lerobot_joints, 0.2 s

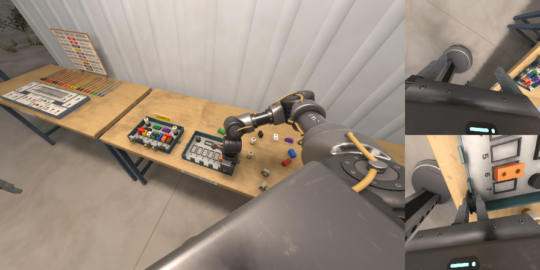R joints 67 50 -103 113 -67 -25 109, 385 -323 65, 0 0 -100, 65 -76 0, 16. L joints 132 52 -127 124 -74 19 -147, 430 370 373, 0 0 -100, 84 -54 0, 110. Torso joints 913. Base. Head -28 49. Camera 119 -37 756, 58 -31 -75, -48 -88 0
{"right_j1.pos": 67.3, "right_j2.pos": 49.7, "right_j3.pos": -102.8, "right_j4.pos": 113.0, "right_j5.pos": -66.9, "right_j6.pos": -25.1, "right_j7.pos": 109.3, "right_grip.pos": 14, "left_j1.pos": 132.1, "left_j2.pos": 52.1, "left_j3.pos": -127.4, "left_j4.pos": 123.6, "left_j5.pos": -74.4, "left_j6.pos": 19.0, "left_j7.pos": -146.9, "left_grip.pos": 100, "t1.pos": 913.1, "forward.pos": 0.0, "left.pos": 0.0, "turn_left.pos": 0.0, "pan.pos": -28.5, "tilt.pos": 48.8}

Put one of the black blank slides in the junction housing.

{"right_j1.pos": 66.0, "right_j2.pos": 49.3, "right_j3.pos": -102.9, "right_j4.pos": 111.3, "right_j5.pos": -65.5, "right_j6.pos": -25.6, "right_j7.pos": 107.8, "right_grip.pos": 0, "left_j1.pos": 132.1, "left_j2.pos": 52.0, "left_j3.pos": -127.4, "left_j4.pos": 123.5, "left_j5.pos": -74.4, "left_j6.pos": 19.0, "left_j7.pos": -146.9, "left_grip.pos": 100, "t1.pos": 913.1, "forward.pos": -0.1, "left.pos": 0.0, "turn_left.pos": 0.0, "pan.pos": -28.5, "tilt.pos": 48.8}
